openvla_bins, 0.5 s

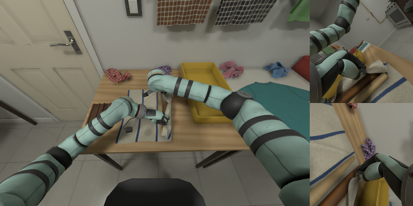R 52 -56 650, 36 58 73, -8 -76 65, 0, tips 12 40 102, 16 45 105, 4 44 105. L 40 97 528, 44 56 71, -90 28 34, 0, tips 11 -38 102, 17 -47 105, 3 -46 103. Base. Head 0 43. Camera 542, 0 -62 -78

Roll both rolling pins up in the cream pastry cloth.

104 134 135 128 145 115 1 128 128 128 128 128 128 128 128 128 108 134 136 128 150 110 0 128 128 128 128 128 128 128 128 128 128 128 128 128 128
